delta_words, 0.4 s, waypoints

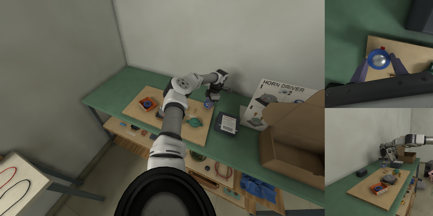R 325 596 579, -1 100 1, -2 1 -100, 55. Base. Camera 1434, 0 74 67, 100 0 0

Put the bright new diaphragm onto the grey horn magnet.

R left 68 up 28 near 13 cw 19 close 4 B500500500
